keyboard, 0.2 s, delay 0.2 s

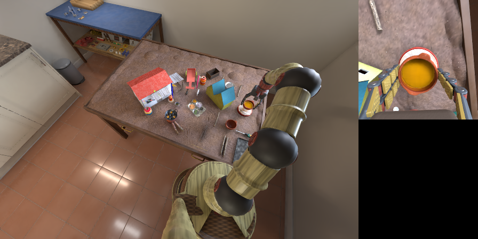R 546 849 576, 0 100 0, 83 0 -55, 81. Base. Head 4 62. Camera 934, 0 89 46, 100 0 0

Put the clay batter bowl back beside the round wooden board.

> f10 x10
